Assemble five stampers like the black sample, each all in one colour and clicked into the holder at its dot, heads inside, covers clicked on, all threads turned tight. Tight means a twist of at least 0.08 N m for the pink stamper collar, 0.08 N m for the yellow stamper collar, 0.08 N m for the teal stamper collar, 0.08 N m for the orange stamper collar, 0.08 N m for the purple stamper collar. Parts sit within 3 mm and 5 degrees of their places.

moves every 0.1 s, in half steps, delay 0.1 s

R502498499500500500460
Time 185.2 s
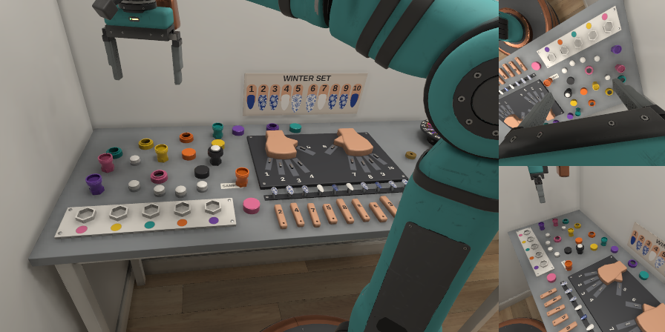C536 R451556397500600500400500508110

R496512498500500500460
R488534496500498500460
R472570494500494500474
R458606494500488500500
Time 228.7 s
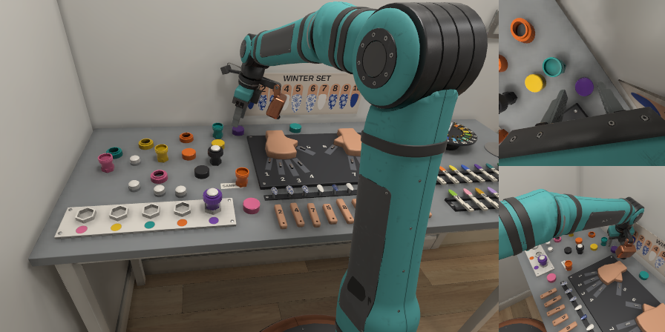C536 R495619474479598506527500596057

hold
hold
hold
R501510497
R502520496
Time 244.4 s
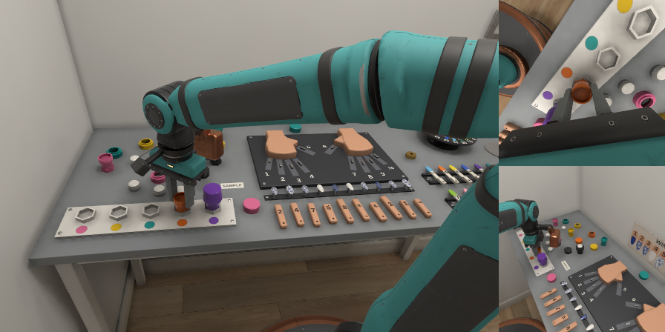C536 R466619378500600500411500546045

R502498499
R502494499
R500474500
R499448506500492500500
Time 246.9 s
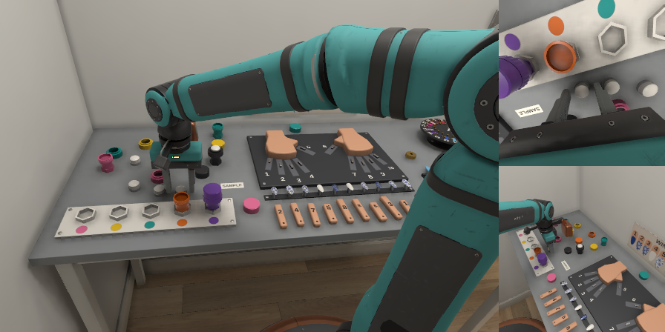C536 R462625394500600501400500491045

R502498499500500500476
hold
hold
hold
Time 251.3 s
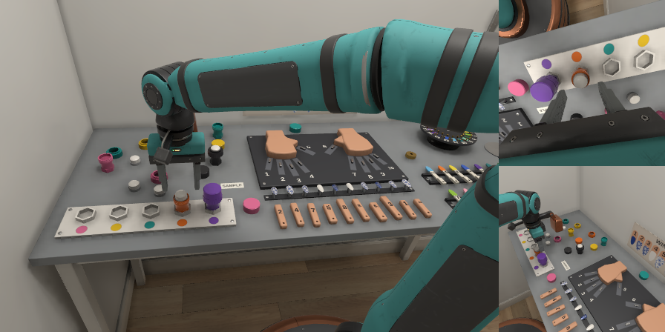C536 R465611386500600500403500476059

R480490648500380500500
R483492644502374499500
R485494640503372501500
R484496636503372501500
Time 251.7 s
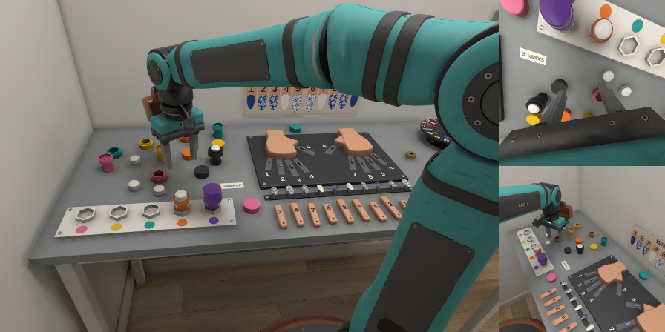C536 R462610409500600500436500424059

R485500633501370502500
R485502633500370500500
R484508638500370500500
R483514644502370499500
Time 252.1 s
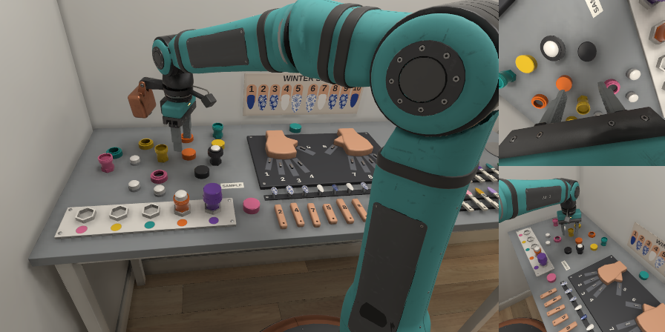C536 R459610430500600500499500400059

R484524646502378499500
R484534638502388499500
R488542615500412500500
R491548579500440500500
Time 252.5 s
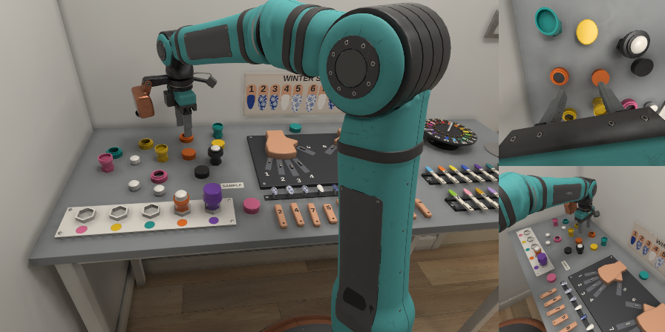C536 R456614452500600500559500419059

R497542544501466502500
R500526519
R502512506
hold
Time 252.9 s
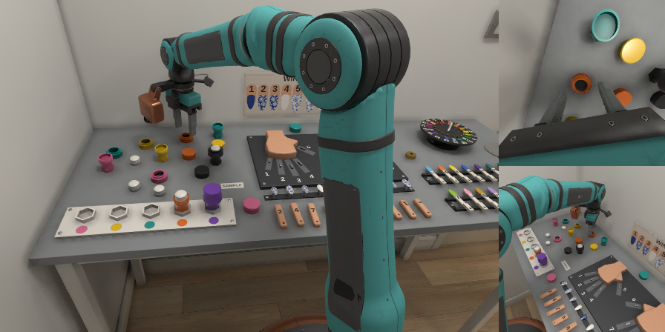C536 R455620460500600500574500433059

hold
hold
hold
R501506497
R501518497
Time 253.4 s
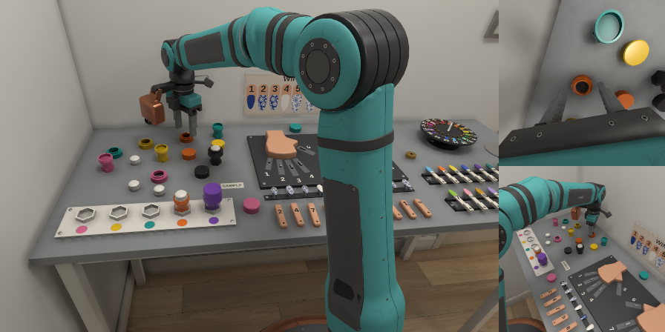C536 R455621460500600500574500433059

R501528497
R501530497
R502526496
R503518498
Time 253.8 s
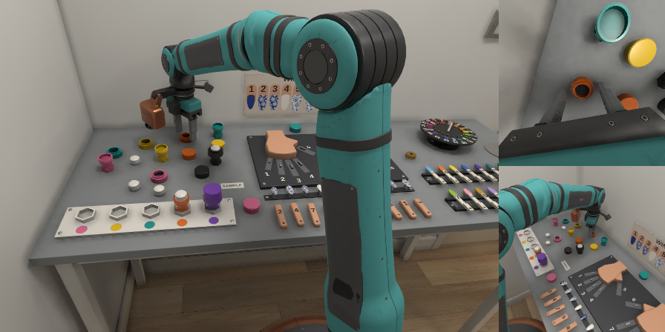C536 R455626460500600500574500433059

R502510499
hold
hold
R501498497500500500460
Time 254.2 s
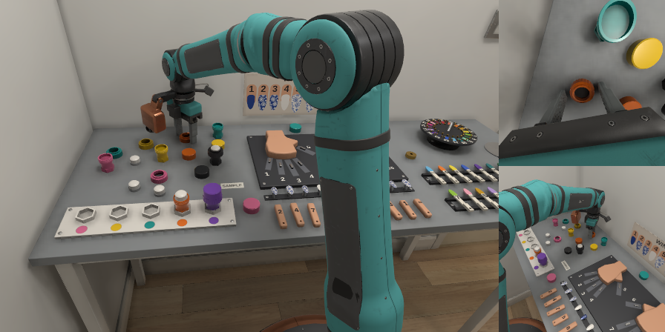C536 R455627460500600500574500433059

R501498497500500500460
R502498499500500500460
R502498499500500500490
R502498499500500500490
R502498499500500500490
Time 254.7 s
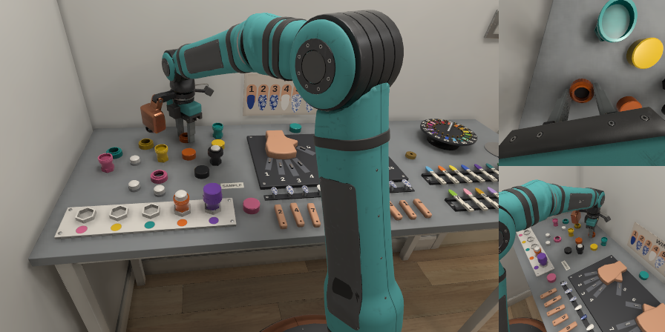C536 R455627460500600500574500433041

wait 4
R503472493500496500500
R504444483500490500500
R508414450500472500500
R513400413500452500500
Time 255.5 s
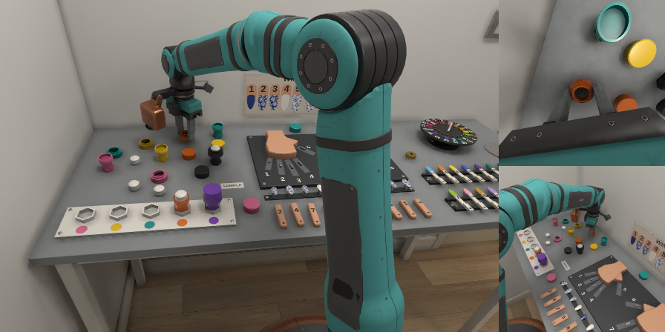C536 R455621458500600500577500437041

R518406372500430500500
R521422347500416500500
R523444331500404500500
R524462321500398500500
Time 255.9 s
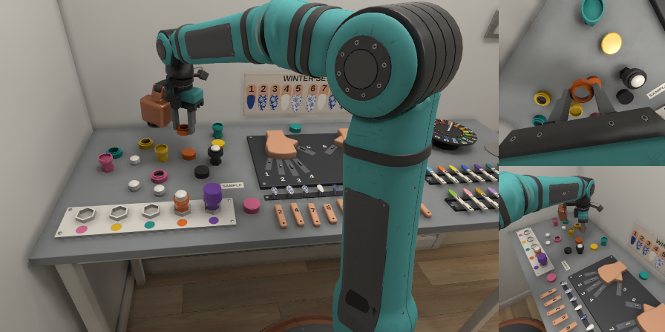C536 R458609437500600501596500472041

R526478317499394498500
R527490315499394498500
R527496315499396498500
R527500315497402499500
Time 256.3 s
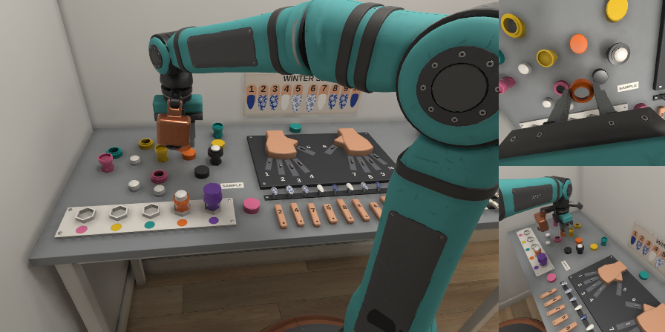C536 R462606409500600501596500528041

R525502323497412499500
R523504338497426499500
R518512372498448501500
R513516409498466501500
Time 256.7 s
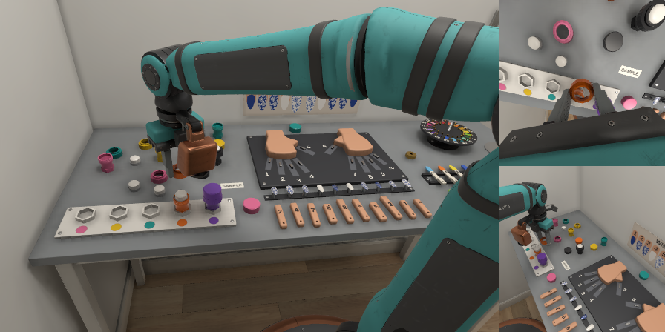C536 R465607384500600501576499565041

R509514447
hold
R502502489
hold
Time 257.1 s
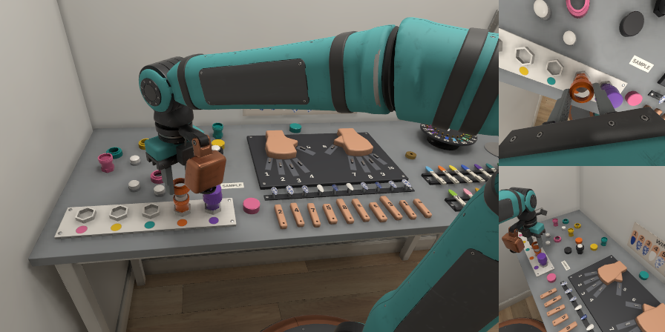C536 R466609378500600500571500570041

hold
hold
R501508497
R501518497
R501524497
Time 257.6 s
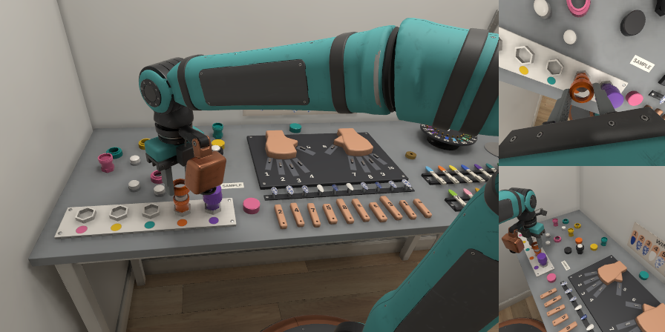C536 R466610378500600500571500570041

R503526498
R503522498
R502518499
R502514499
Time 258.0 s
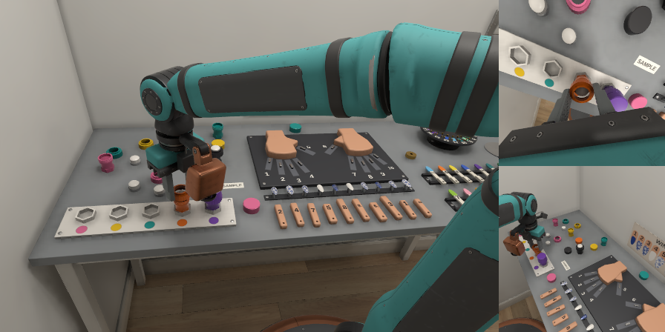C536 R466614378500600500571500570041

R501512497500506500500
R501508497500544500500
R501504497500588500500
R501504497500624500500
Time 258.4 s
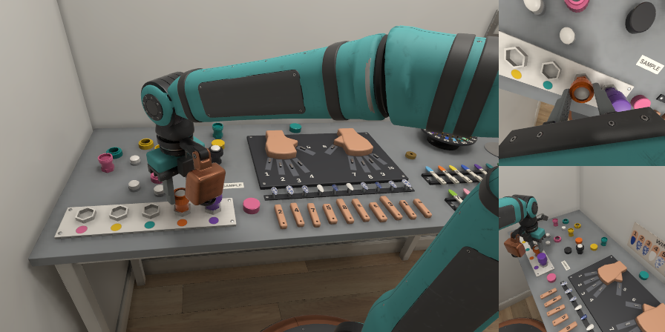C536 R466616378500600500578500563041

R502502499500642500500
R502502499500648500500
R502502499500650500500
R502502499500650500500
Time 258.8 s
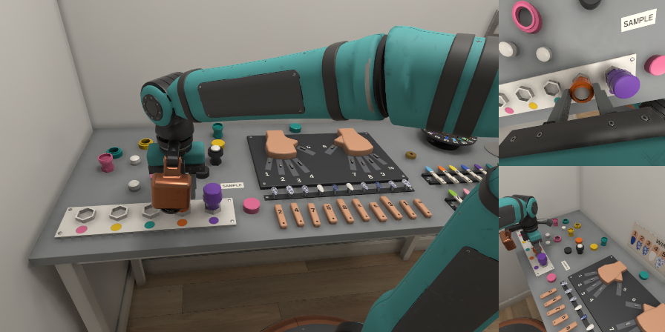C536 R466616378500600500600500495041

R502502499500652500500
R502502499500652500500
R501502497500652500500
R502502496501652502500
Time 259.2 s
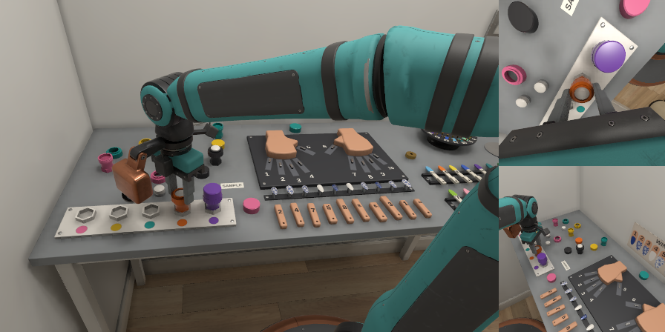C536 R466616378500600500566500425041

R502502496501652502500
R502502496501652502500
R503502498500652500500
R501502497500652500500
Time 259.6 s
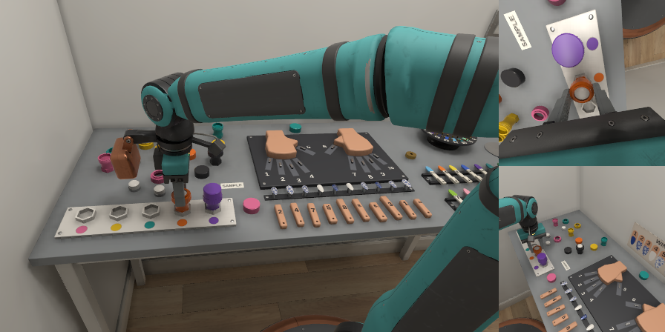C536 R466616378500600500492500400041

R501502497500652500500
R501502497500652500500
R501502497500652500500
R501502497500652500500
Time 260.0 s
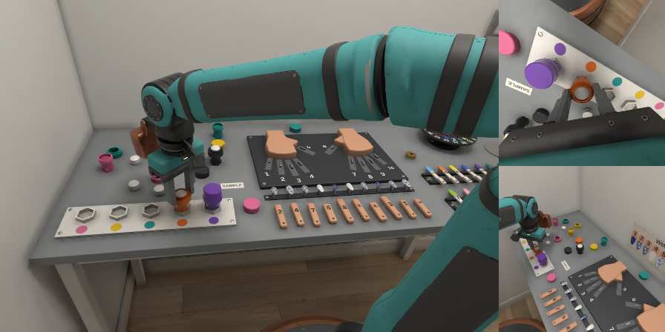C536 R466616378500600500423500437041

R501502497500652500500
R501502497500652500500
R501502497500652500500
R501500497500652500500
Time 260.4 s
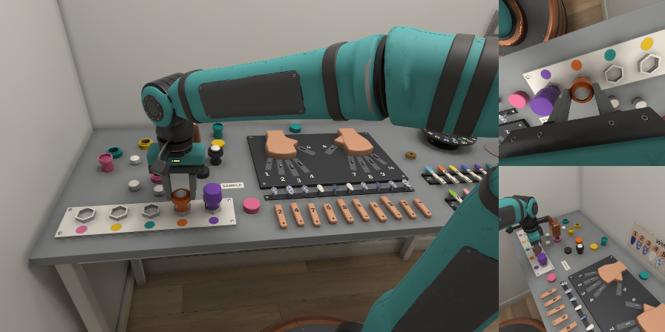C536 R466616378500600500401500512041

R501500497500652500500
R501500497500652500500
R501500497500652500500
R501500497500652500500
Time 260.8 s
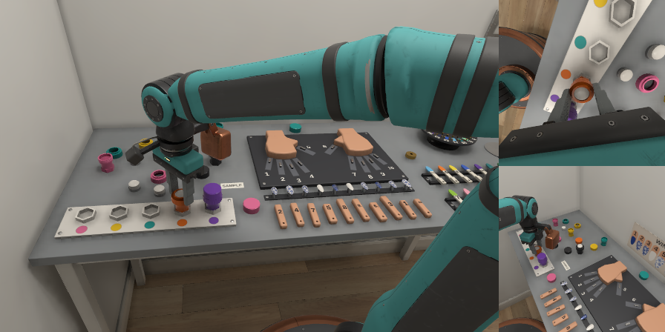C536 R466616378500600500440500580041

R501500497500652500500
R501500497500650500500
R501500497500624500500
R501500497500580500500
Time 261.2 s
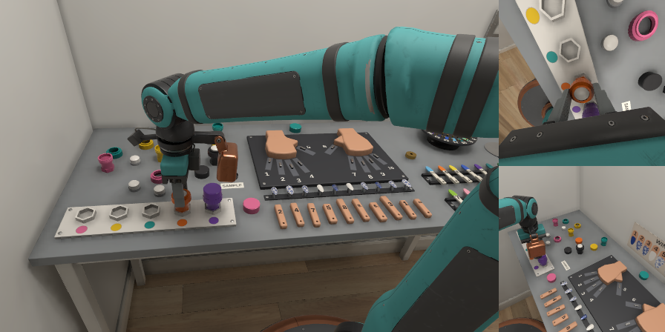C536 R466616378500600500515500599041

hold
hold
hold
hold
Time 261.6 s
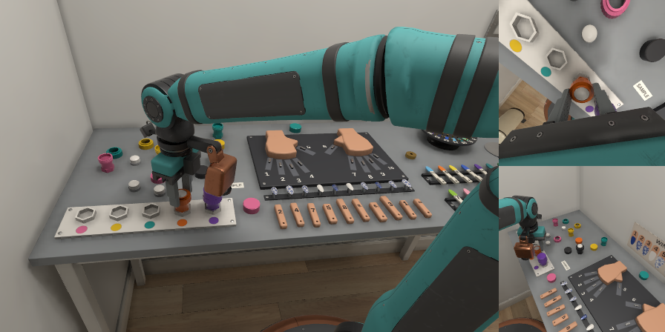C536 R466616378500600500539500592041

R501500497500502500510
R501500497500500500509
hold
R502496499500472500500
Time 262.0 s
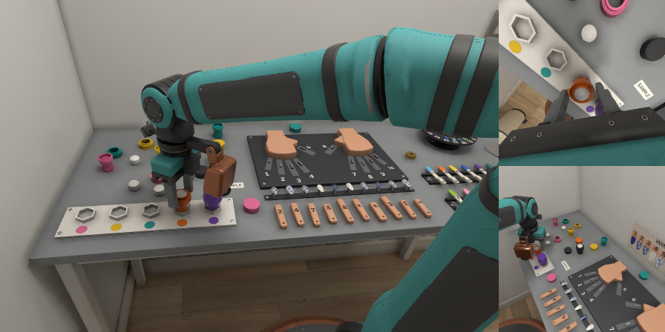C536 R466617378500600500539500592050

R502496499500430500500
R502496499500388500500
R502498499500364500500
R502498499500354500500
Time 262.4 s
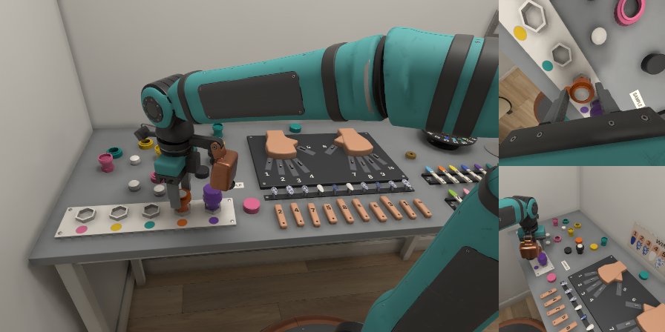C536 R466617378500600500504500600050

R502498499500350500500
R501496497500348500500
R501496497501348502500
R501496497501348502500
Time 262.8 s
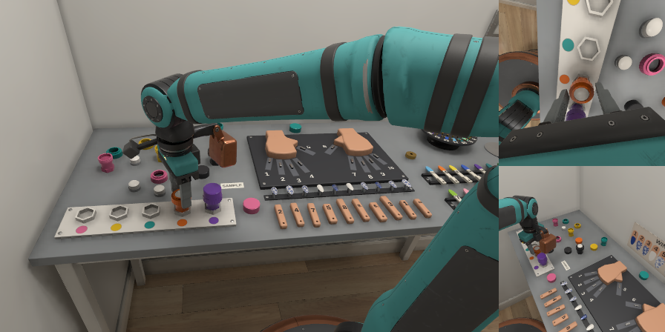C536 R466616378500600500431500573050

R502498499501348502500
R502498499500350500500
R502498499500350500500
R502498499500350500500
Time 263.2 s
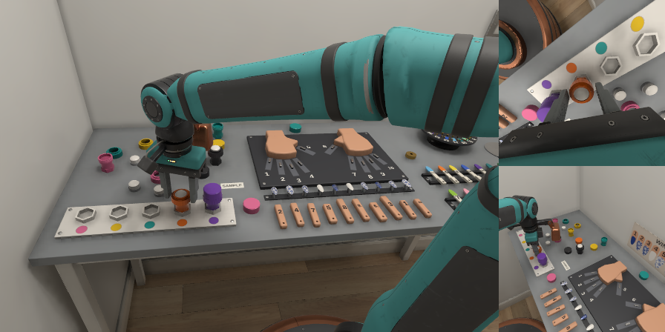C536 R466616378500600500400500500050

R503496498501348502500
R502496496501348502500
R502496496501348502500
R501498497500348500500
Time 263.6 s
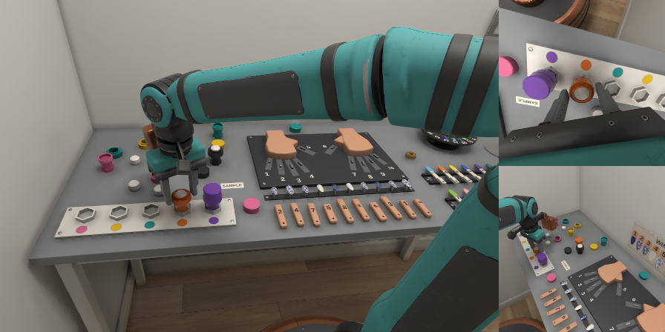C536 R466616378500600500431500428050

R502498499500348500500
R502498499500350500500
R502498499500382500500
R502498499500426500488
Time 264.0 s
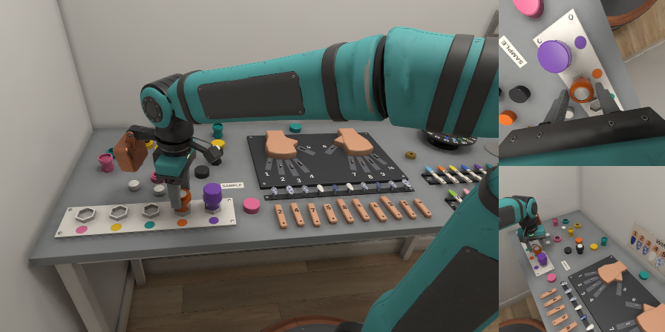C536 R466616378500600501504501400050

hold
hold
R502498499500496500500
R502498499500500500500
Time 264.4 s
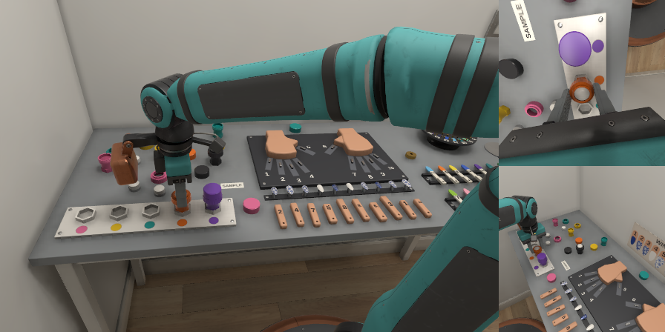C536 R466616378500600501526501403042

R502498499500532500500
R502498499500576500500
R502498499500616500500
R501498497500638500500
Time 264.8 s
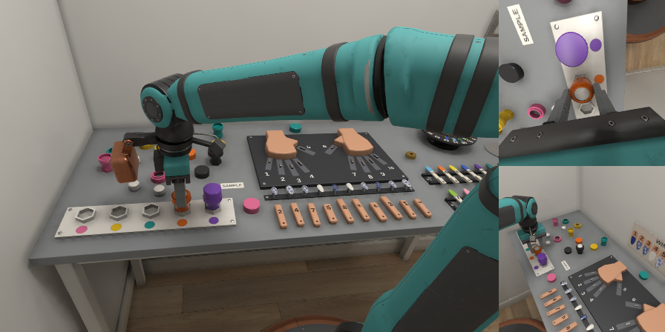C536 R466616378500600500506500400042

R501498497500646500500
R501498497501650502500
R501498497501650502500
R502498499501650502500
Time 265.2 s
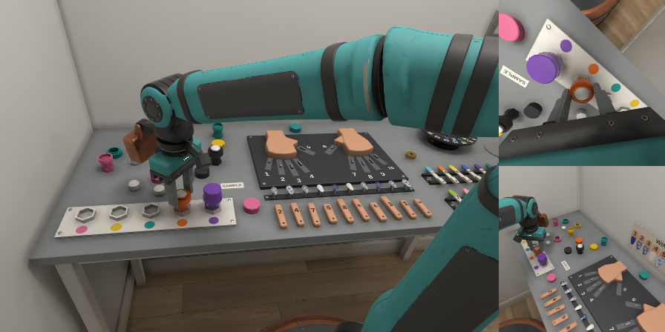C536 R466616378500600500434500424042

R502498499500650500500
R502498499500652500500
R501498497500652500500
R501498497500652500500
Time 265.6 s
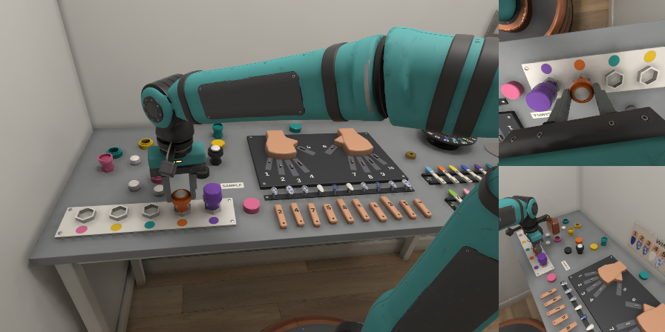C536 R466617378500600500400500495042

R501498497500652500500
R501498497500652500500
R501498497500652500500
R501498497500650500500
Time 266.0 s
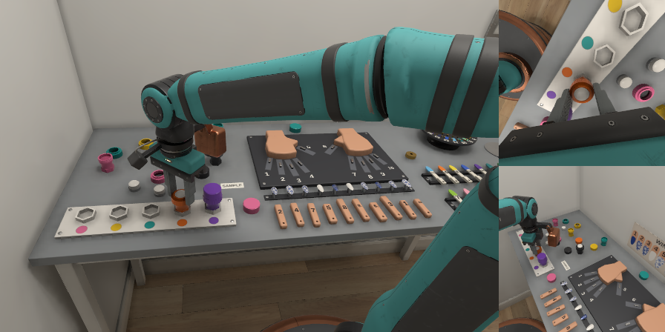C536 R466617378500600500427500569042

R501498497500650500500
R501498497500652500500
R501498497500648500500
R502498499498616501500
